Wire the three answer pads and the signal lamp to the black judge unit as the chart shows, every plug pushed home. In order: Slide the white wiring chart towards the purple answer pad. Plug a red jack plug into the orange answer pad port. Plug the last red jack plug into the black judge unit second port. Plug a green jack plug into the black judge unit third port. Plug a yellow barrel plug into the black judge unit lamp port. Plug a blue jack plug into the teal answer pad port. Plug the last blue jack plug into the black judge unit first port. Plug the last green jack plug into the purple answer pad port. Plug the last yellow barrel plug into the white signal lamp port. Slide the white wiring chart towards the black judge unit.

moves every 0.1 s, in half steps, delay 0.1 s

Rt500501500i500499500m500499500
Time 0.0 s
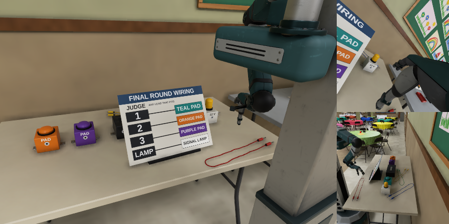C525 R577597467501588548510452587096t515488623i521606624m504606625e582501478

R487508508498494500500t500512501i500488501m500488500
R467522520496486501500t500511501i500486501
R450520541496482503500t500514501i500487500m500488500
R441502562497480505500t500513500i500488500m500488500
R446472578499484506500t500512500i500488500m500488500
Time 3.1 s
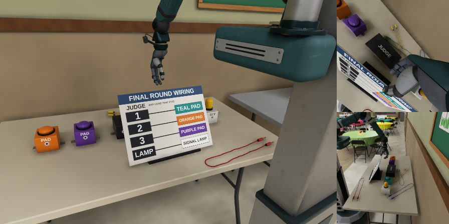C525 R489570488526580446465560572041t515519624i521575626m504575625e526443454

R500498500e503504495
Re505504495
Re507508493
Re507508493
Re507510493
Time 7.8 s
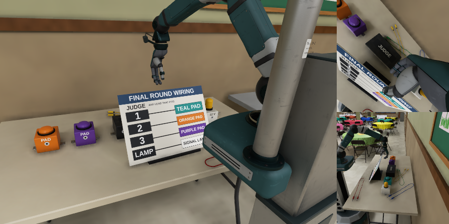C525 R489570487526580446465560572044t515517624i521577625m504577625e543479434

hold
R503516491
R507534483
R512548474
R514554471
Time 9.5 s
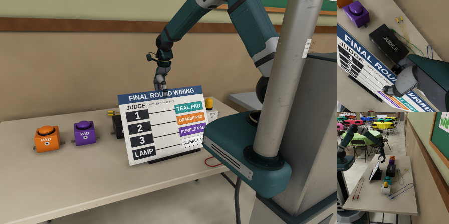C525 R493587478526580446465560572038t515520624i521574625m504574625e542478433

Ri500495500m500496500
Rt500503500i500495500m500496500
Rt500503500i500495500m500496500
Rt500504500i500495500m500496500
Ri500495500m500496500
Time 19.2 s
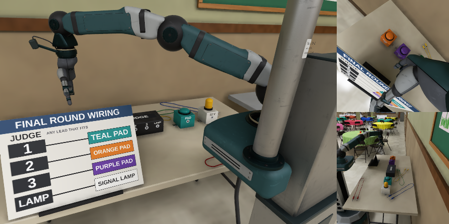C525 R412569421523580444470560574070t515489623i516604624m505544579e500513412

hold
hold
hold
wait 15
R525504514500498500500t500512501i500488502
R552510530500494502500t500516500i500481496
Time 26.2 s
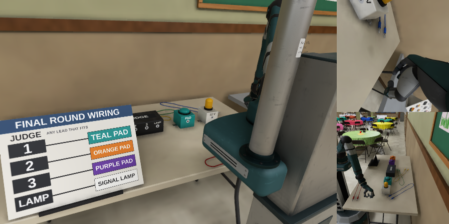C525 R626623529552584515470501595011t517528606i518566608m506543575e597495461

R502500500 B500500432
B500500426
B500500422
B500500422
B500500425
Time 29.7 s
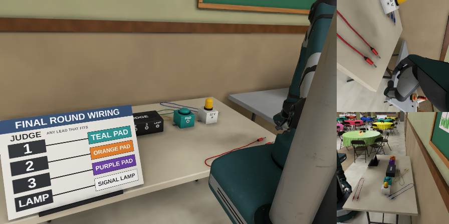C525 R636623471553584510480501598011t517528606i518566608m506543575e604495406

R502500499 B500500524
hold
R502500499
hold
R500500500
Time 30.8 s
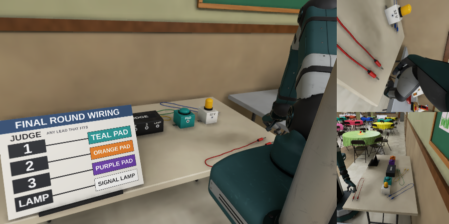C525 R628627475552584513475501597011t517528606i518566608m506543575e599499410

R497528503502500499500
R498510501
hold
hold
R498516501
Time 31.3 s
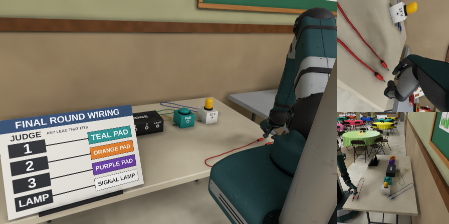C525 R628634476552584514475500597011t517528606i518566608m506543575e600505413

R499532502
R499542502
R498542501
R498538499500500500500
R498530501
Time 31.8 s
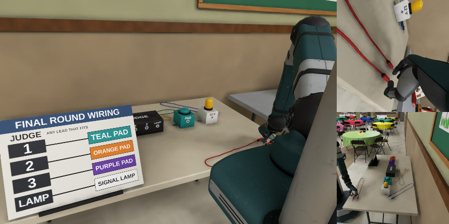C525 R627642476552584514474500597011t517528606i518566608m506543575e601511417

R499518502
hold
hold
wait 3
R500502500
R500506500
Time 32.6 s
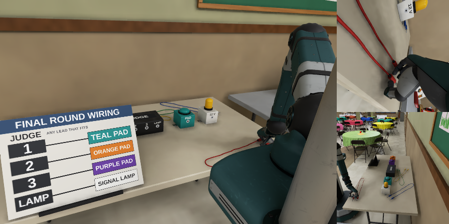C525 R627646476552584514474500597011t517528606i518566608m506543575e601515418

R500508500
R500506500
R499508498
R499510498
R500500500
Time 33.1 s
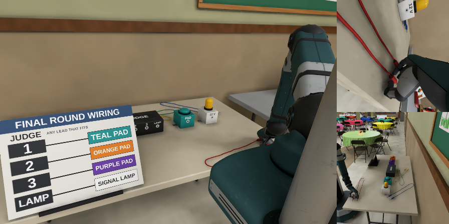C525 R627647476552584514474500597011t517528606i518565607m506543575e602516419

hold
hold
hold
Ri499500500
hold
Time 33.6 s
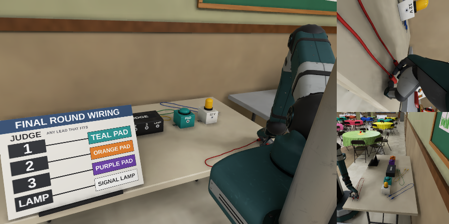C525 R627647476552584514474500597011t517528606i518566608m506543575e602516419

hold
Rt500504500i500495500
R499500498t500505500
hold
Ri500495500
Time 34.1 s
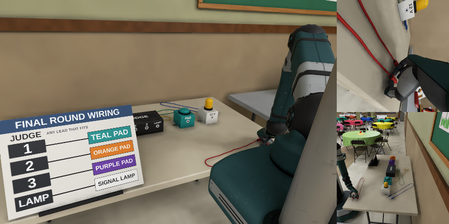C525 R627647476552584514474500597007t517531606i518562608m506543574e602516419

hold
Rt500499499i500498499
Rt501507496i501492495m500500497
Rt502515492i503486491
Rt502513494i503488493m500500497
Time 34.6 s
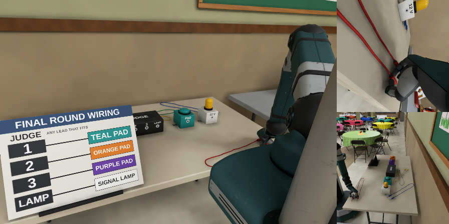C525 R627647476552584514474500597003t517533605i518559607m507543574e602516419

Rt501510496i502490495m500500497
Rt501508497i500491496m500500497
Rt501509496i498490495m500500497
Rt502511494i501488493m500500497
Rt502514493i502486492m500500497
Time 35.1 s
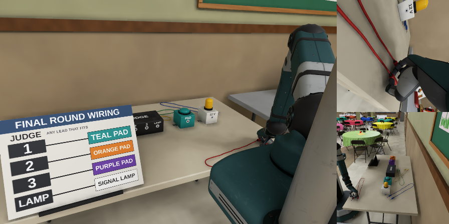C525 R627647476552584514474500597001t518535606i520558607m507543569e601515418

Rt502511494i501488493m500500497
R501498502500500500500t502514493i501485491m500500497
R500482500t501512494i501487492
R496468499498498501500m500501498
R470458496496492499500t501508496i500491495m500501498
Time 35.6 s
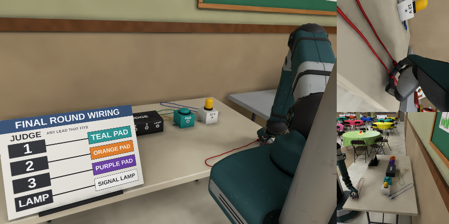C525 R627645476552584514474500597001t518535605i521558608m507543564e601514418

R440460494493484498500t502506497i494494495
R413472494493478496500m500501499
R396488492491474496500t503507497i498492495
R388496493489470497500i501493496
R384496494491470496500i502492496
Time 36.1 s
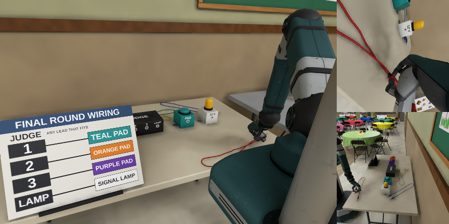C525 R611637475551584517460506592002t518535606i518558607m507545562e592505416

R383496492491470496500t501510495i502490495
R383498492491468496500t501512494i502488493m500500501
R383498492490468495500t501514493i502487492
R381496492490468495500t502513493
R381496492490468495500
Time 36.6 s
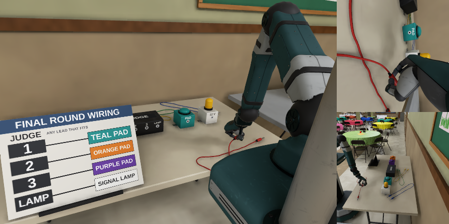C525 R582637473549584524437515576002t519535606i518558607m507545563e576502416

R381496492492468494500t502515491i502485490
R383496492492468494500t502517491i501483489
R381496491492468494500t502517490
R381496491492468494500i503484489
R381496491494468493500t502515491i502485490
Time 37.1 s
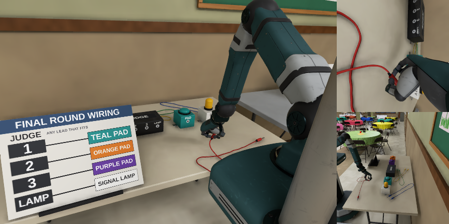C525 R552636472546583531419525553001t519535606i519558608m507545563e559500414

R383498490494468493500t502517490i503484489
R383498490494468493500t502515491i502485490
R383496490494470493500t502517490i503484489
R383496490494470493500
R383496490494472493500t502515491i503485490
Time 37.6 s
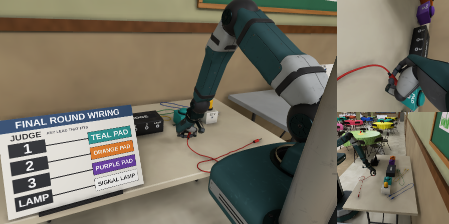C525 R523635470541582539409533527001t519535606i519558607m507545563e544501410

R385496489493472491500t502517490i504484489
R383496490493472491500
R383496490496472493500
R383496490496474493500
R384496488496474493500
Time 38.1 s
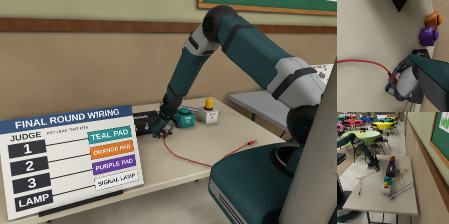C525 R494634469537582545408540502001t519535606i518558607m507545563e530507406

R387496489496476493500
R391496490496478493500
R404496490496480495500
R416498491498482494500
R432498495499486496500
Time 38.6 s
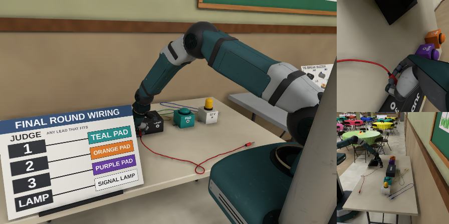C525 R466633467533581549413546481001t519535606i518558607m507545563e518518402

R447498496499490496500
R468498497499494498500
hold
Rt501515491i503485490
Rt500511494i502488493m500500499
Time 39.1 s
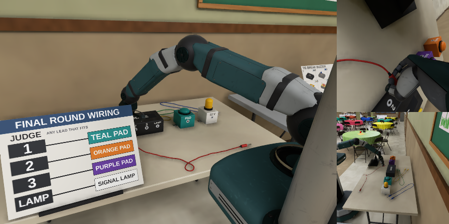C525 R454633466531581550417548474001t519535606i518558607m507545563e514525401

R502502499t500507496i502492495m500500498
R517508510499500498500t500506497i500493495m500500499
R535518521499500496500
R544524529498500494500m500500501
R544524531498500494500
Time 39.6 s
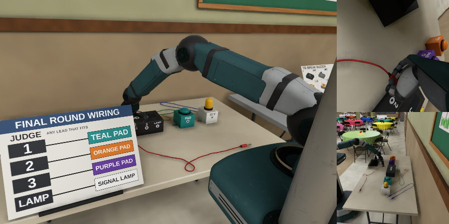C525 R458634468532580550417549473002t518535605i518558607m507545562e515526402

R531518529499500496500
R517510529499500496500
R506504519499500498500
hold
hold
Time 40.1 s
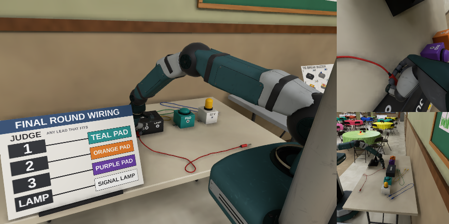C525 R464638475535580549419552473002t518535605i518558607m507545562e517531406

hold
R498500501500502500500
R496502501500504500500
R497502503
R496502507500502500500
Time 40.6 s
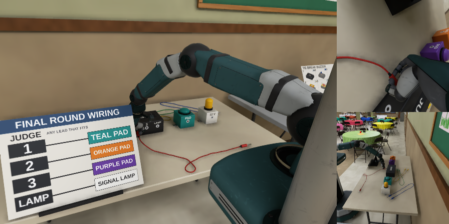C525 R464638475535580549418552474002t518535605i518558607m507545562e517531406

R497500511
R497500511
R495498512t501507497i502492495
R493498512t500510495i502489494
R501500498t500512494i503488493
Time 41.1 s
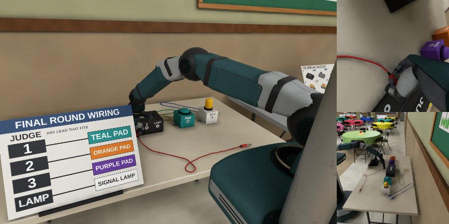C525 R463639477536580548418552474002t519534605i519558607m507545562e517534407

hold
Rt500514494i503487493
hold
hold
hold
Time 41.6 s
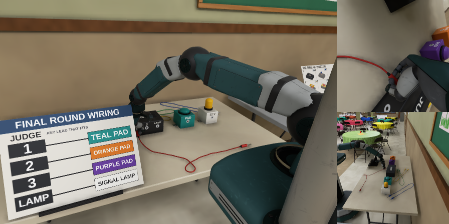C525 R463639477535580548418551475001t518535606i518557607m507545562e517533407

Rt500510495i502489494
Rt500507496i502491495
hold
hold
hold
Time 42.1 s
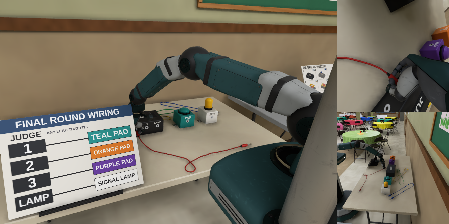C525 R463639477535580548418552474001t517535606i519557608m507545562e517533407

hold
hold
hold
hold
hold
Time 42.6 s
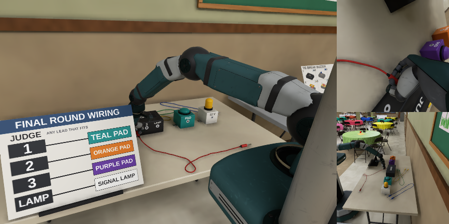C525 R463639477535580548418552474001t517535606i519556607m507545562e517533407

hold
R502498493
R503498489
R504498491
R503500495500500500500
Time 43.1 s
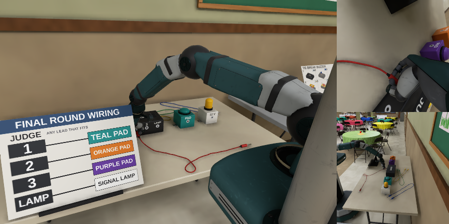C525 R464639476535580548418551474001t517535606i519557608m507545562e517532406

hold
hold
R505500488
R508500479t502508497
R508498483
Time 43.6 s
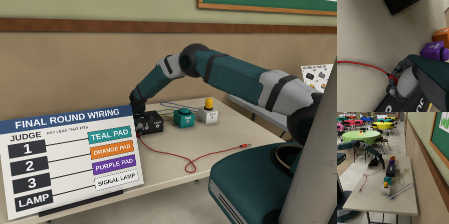C525 R464639474535580548418551474001t517535606i519557608m507545562e517530406

R502498493
hold
hold
hold
R513500501502510506500
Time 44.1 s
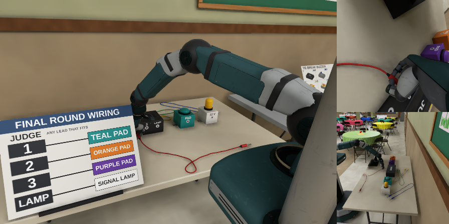C525 R465639472535580548418551474002t517534606i519557608m507545562e517528405

R526500503503522512500
R543498506506534519500
R555498509507544525500t503511495i502490493
R563496509507552531500t502510496i501491494
R567496510508554535500t502511495i501489493
